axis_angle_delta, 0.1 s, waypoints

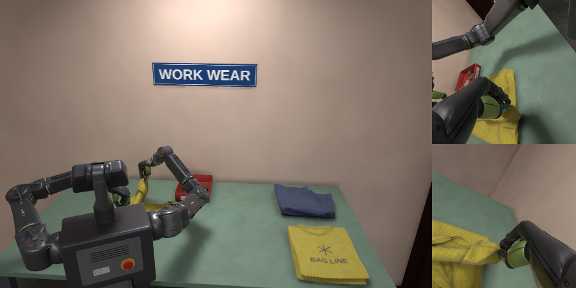R 600 -217 179, 10 15 -98, 76 62 18, 0, tips 14 36 124, 21 50 125, 6 49 125, -13 47 122, -28 49 109. L 349 -68 175, 6 11 -99, 6 99 11, 0, tips 14 -44 124, 23 -53 126, 4 -52 126, -13 -47 122, -27 -49 109. Base. Camera -948 -14 994, 86 -35 -37, -37 -93 0

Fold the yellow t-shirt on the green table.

right position: 0.5 1.0 0.9; rotation: -0.88 0.46 -0.10 2.1; thumb: 0.4 3.0 -1.4; index: -0.2 -1.8 -0.8; middle: -0.1 -0.9 -0.5; ring: 0.0 0.0 0.0; little: 0.0 0.0 0.0
left position: -0.2 1.6 0.9; rotation: -0.89 0.45 0.01 0.8; thumb: 0.5 -3.0 -1.6; index: -0.4 1.8 -0.8; middle: 0.1 1.0 -0.5; ring: 0.0 0.0 0.0; little: 0.0 0.0 0.0
base: 0.0 0.0 0.0
